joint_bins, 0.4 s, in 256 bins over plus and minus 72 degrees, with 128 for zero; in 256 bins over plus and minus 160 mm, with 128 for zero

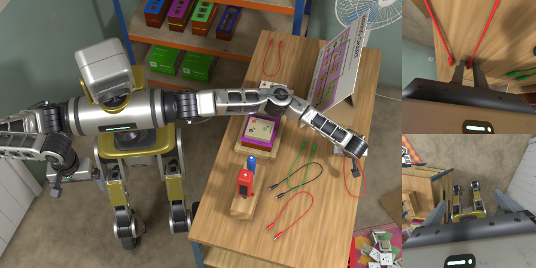R joints 135 31 -95 105 -48 98 -106, 329 -92 347, 0 0 -100, 0 -100 0, 110. L joints -39 77 30 47 62 -91 120, 90 765 15, -49 11 -86, -22 -98 0, 22. Torso joints 413. Base. Camera 987 287 1505, -57 -2 -82, 7 99 -7

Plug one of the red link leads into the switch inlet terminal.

128 128 128 128 128 128 128 255 128 128 128 128 128 128 128 0 128 128 128 128
